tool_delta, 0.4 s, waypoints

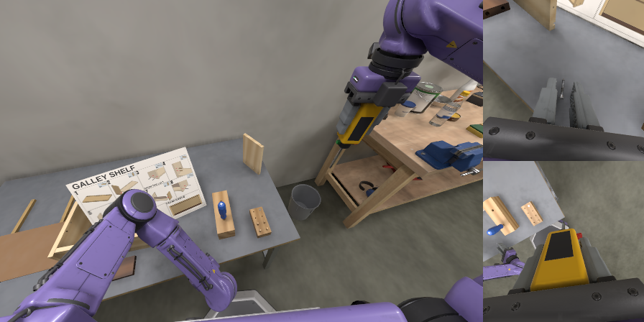R 260 240 324, 0 100 1, 100 0 -5, 46. L -190 738 164, -63 57 52, 63 0 77, 22. Base. Camera 760, 0 74 67, 100 0 0

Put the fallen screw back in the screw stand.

R500500499500500500490 L496500503500500500500 B500500500
